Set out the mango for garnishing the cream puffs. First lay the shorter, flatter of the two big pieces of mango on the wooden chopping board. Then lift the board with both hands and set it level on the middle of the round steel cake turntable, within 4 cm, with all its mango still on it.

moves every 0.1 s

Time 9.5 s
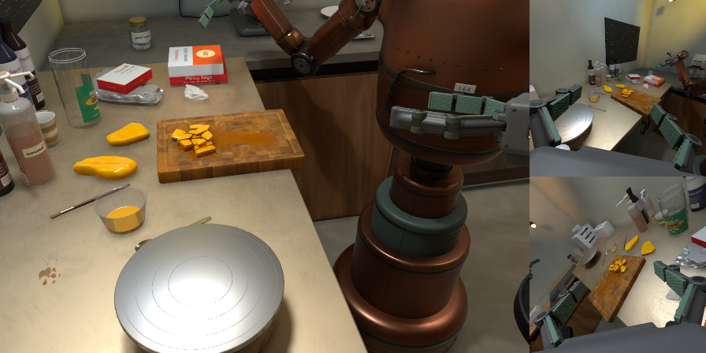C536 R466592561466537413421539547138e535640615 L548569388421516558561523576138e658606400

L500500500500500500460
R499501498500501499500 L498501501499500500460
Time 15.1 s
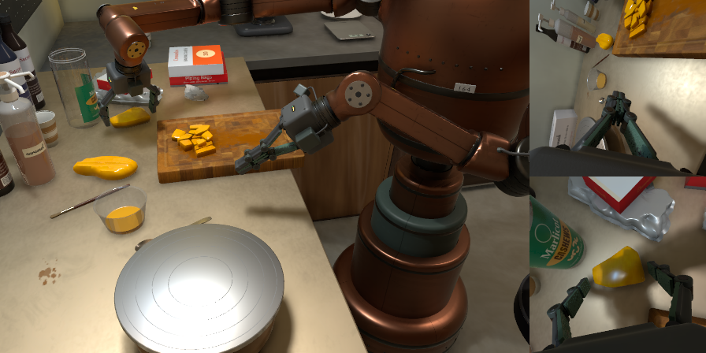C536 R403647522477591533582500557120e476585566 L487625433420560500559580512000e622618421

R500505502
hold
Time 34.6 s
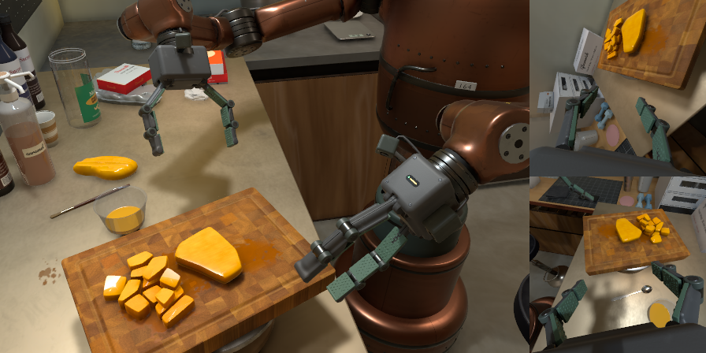C536 R467604415522574436417479448136e480592531 L516604343425559470551580532089e649577395

L501499500500500500540
L500499500500500500540
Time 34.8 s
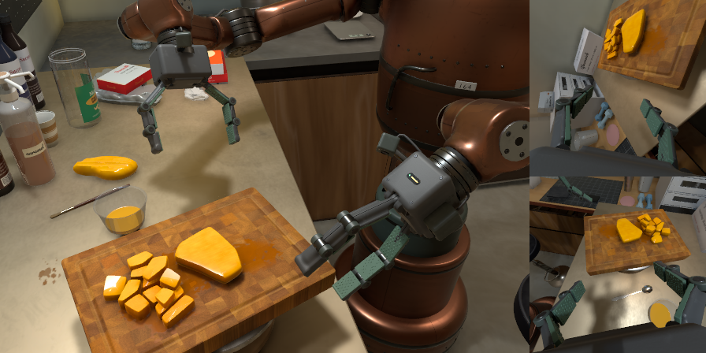C536 R467604415522574436417479448138e480592531 L517604343425559470551580532107e649577395

R501499500 L500499500
hold
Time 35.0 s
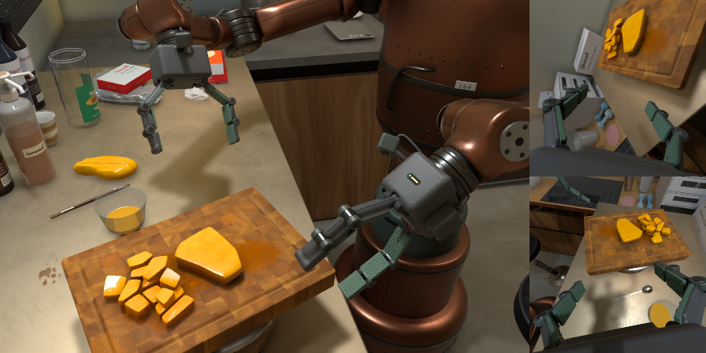C536 R467604415522574436417479447138e480592531 L517604343425559470551580532124e649577395

hold
hold
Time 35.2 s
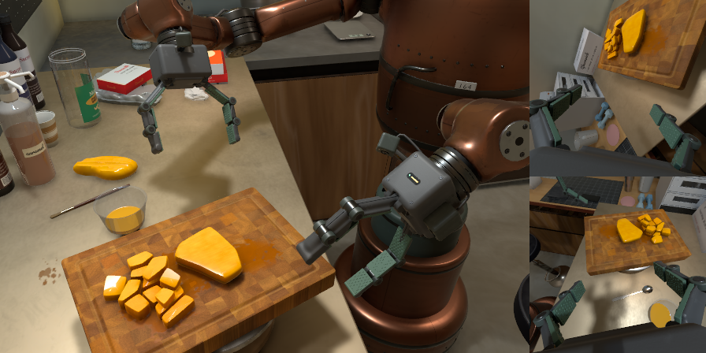C536 R467604415522574436417479447138e480592531 L517604343425559470551580532138e649577395

hold
hold
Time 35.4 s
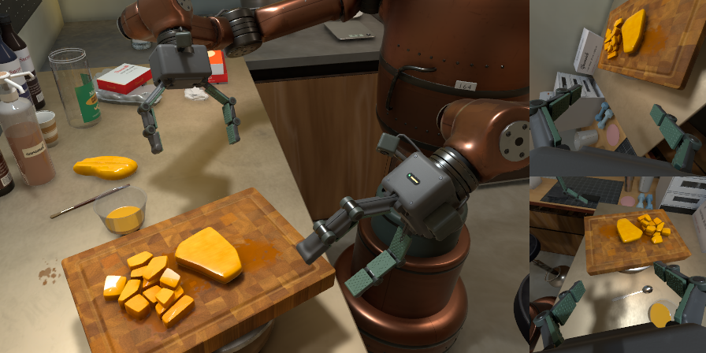C536 R467604415522574436417479447138e480592531 L517604343425559470551580532138e649577395

hold
hold
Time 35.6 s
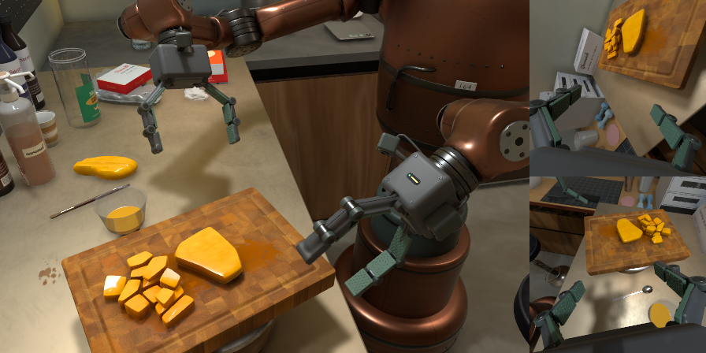C536 R467604415522574436417479447138e480592531 L517604343425559470551580532138e649577395

hold
hold
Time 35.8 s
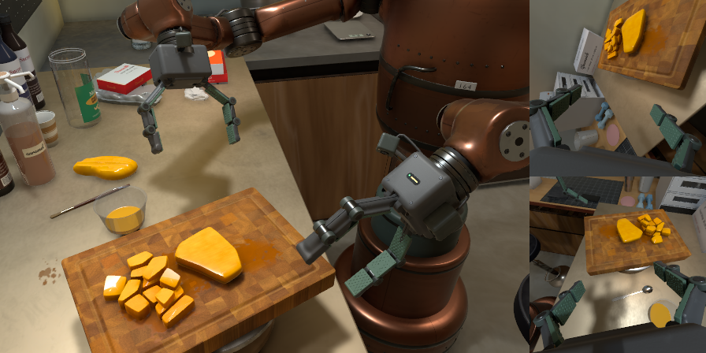C536 R467604415522574436417479447138e480592531 L517604343425559470551580532138e649577395

hold
hold
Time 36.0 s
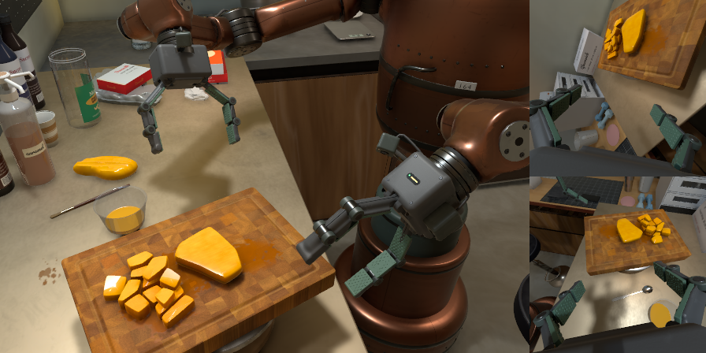C536 R467604415522574436417479447138e480592531 L517604343425559470551580532138e649577395

done
